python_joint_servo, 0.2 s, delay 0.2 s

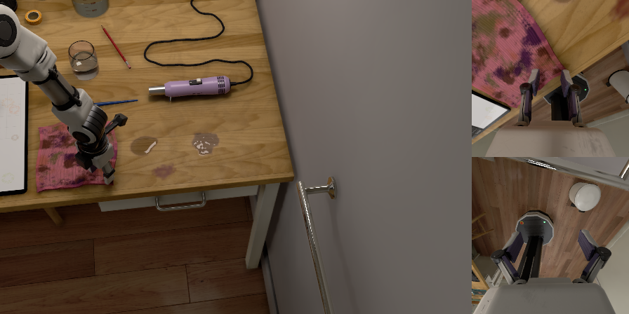R joints 147 0 97 0 -50 0, 564 -247 1098, 0 0 -100, 0 -100 0, 96. L joints 123 51 109 -85 -25 68, 416 485 794, 1 0 -100, 51 -86 0, 39. Torso joints 683. Camera 360 -282 2158, 24 44 -87, 92 -38 6
right.servo_j([2.569, 0.001, 1.692, 0.000, -0.872, -0.002])
right.gripper.move(0.096)
left.servo_j([2.141, 0.893, 1.905, -1.482, -0.428, 1.195])
left.gripper.move(0.039)
torso.move(0.683)

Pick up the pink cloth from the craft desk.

left.servo_j([2.102, 0.876, 1.888, -1.487, -0.394, 1.207])
